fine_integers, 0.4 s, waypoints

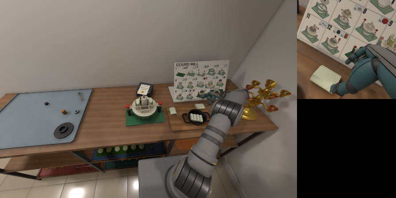R 502 -314 70, 0 42 -91, 100 2 1, 36, tips 13 6 105, 13 72 105, 6 37 62. Base. Head -6 47. Camera 19 149 661, 68 -7 -73, -10 -99 0
50204,-31388,6993,-19584,-20120,-4403,3557,1261,630,10479,1254,7215,10507,566,3680,6203,0,0,0,-1008,8204

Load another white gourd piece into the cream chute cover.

49723,-32492,5736,-19778,-19681,-4618,3530,1269,640,10481,1272,7243,10549,565,3678,6211,0,-24,0,-1033,8198
